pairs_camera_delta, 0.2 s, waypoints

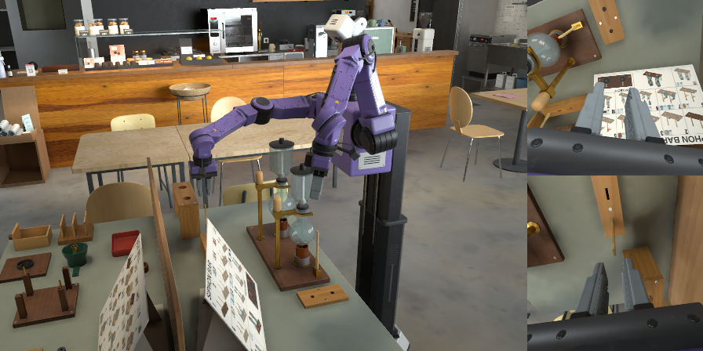R -222 61 1726, -2 87 49, -96 12 -26, 22. L 151 49 1341, -13 92 38, -22 35 -91, 28. Base. Camera 917, -2 -93 -36

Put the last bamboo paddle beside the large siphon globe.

R: position x=+0 y=+23 z=+8 rotation rx=+0.4 ry=+2.5 rz=+0.6 | L: position x=+0 y=+0 z=+0 rotation rx=+0.0 ry=-0.1 rz=+0.0 | base forward=+0 left=+0 turn_left=+0.0
